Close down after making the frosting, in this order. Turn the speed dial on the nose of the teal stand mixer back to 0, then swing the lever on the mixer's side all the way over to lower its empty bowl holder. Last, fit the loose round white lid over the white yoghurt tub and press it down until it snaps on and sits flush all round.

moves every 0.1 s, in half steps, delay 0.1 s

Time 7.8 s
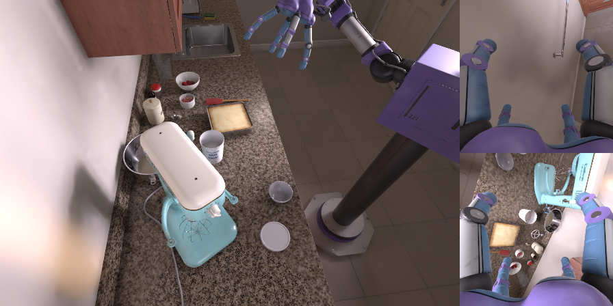C552 R542616446457582462410463522195t500390679i609500679m500609679r391500679 L763602247480574436423529557196t500610679i610500679m500390679r390500679

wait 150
Ri506500498r494500498
Ri516500493r484500493
Ri524500488r476500488
Ri529500482r471500482
hold
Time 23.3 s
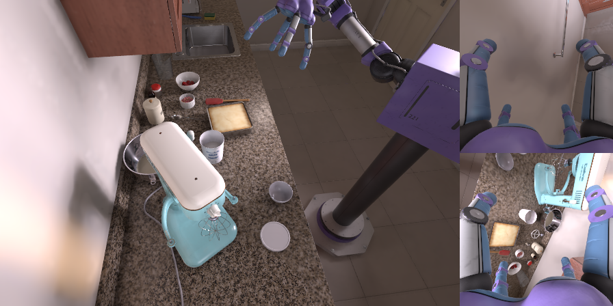C552 R542616446457582462410463522195t500390679i628500671m500609679r372500671 L763602247480574436423529557196t500610679i610500679m500390679r390500679

Ri514500489r486500489
Ri506500495r494500495
hold
hold
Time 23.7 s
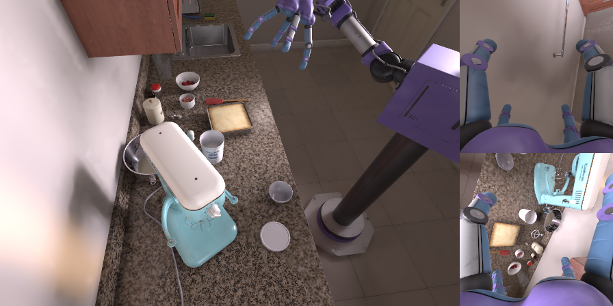C552 R542616446457582462410463522195t500390679i646500658m500609679r354500658 L763602247480574436423529557196t500610679i610500679m500390679r390500679

hold
R491500488493494498500t500509500m500492500
R480500476485486495500t500512500m500488500
R467500466478482494500t500511500m500489500
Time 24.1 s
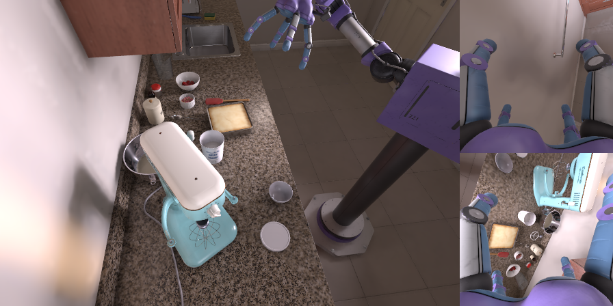C552 R542615444459581457409465520190t500395679i646500657m500605679r354500657 L763602247480574436423528557196t500610679i610500679m500390679r390500679

R463496461472480494500t500508500m500490500
R461496460468480495500t500506500m500489500
R458494459468482495500t500505500m500489500
R456494459466484496500t500506500m500489500
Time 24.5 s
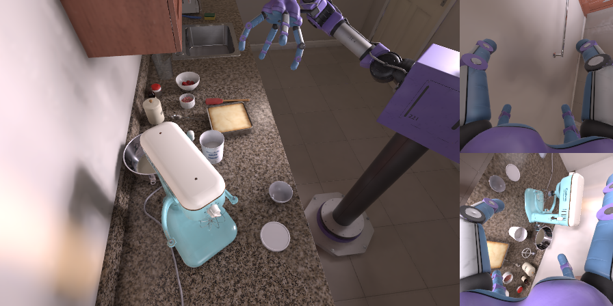C552 R534615435471571436405472513164t500407679i646500657m500591679r354500657 L763602247480574436423529557196t500610679i610500679m500390679r390500679

R459492462466486496500t500507500m500489500
R458492463464488495500t500507500m500489500
R458490463464490495500t500508500m500489500
R461490460464490495500t500508500m500489500
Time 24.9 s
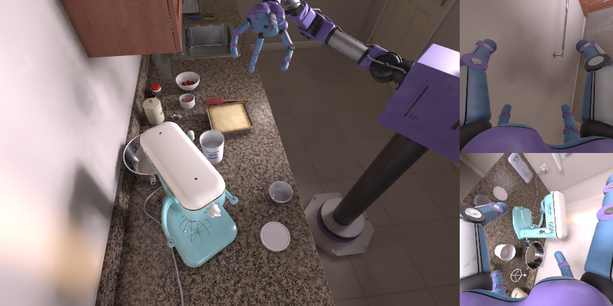C552 R525613427480554418403479509143t500415679i646500658m500578679r354500658 L763602247480574436423529557196t500610679i610500679m500390679r390500679

R461492460464492495500t500508500m500489500
R461490460464494495500t500508500m500488500
R462488459464496495500t500508500m500488500
R464488456463498493500t500508500m500488500
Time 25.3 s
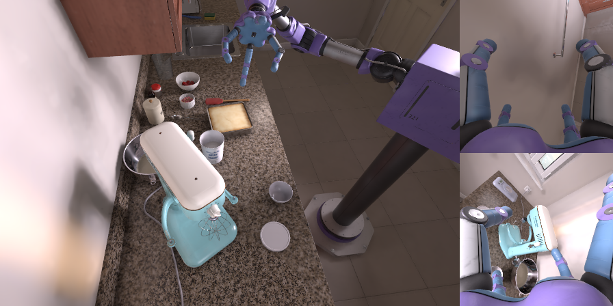C552 R517609417488528405401485508117t500426679i646500658m500563679r354500658 L763602247480574436423529557196t500610679i610500679m500390679r390500679

R466488453462500491500t500510500m500487500
R469488448462500491500t500511500m500487500
R471488443462502491500t500512500m500487500
R473488437462502491500t500512500m500487500
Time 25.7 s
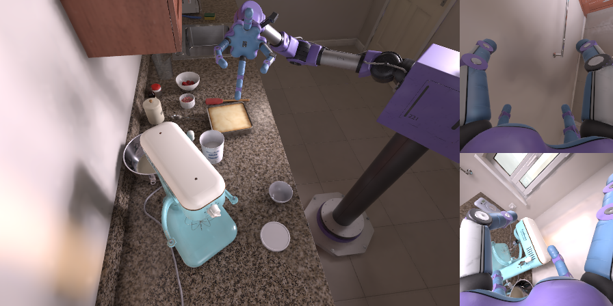C552 R510606406489502401401495511089t500439679i646500658m500548679r354500658 L763602247481574436423529557196t500610679i610500679m500390679r390500679

R478486433462504491500t500513500m500487500
R480484428462506491500t500513499m500494499
R484484427462508491500t500513499m500494499
R486484426464508490500t500513500
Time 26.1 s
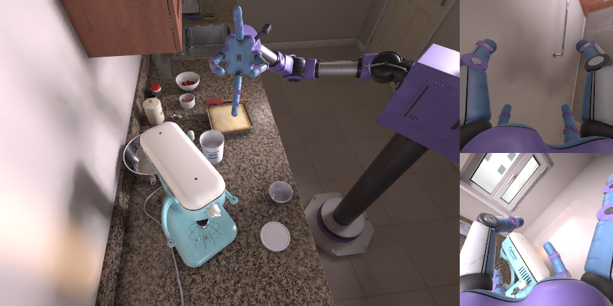C552 R505602391485476404401504514062t500455679i646500658m500537679r354500658 L763602247481574436423529557196t500610679i610500679m500390679r390500679

R488484425464510490500t500502500m500498500
R490484426464512490500t500504498i497500502m500489496r503500502
R492486430466514490500t500504500i500500499m500499500r500500499
R492488436468516489500t500507498i499500501m500493497r501500501
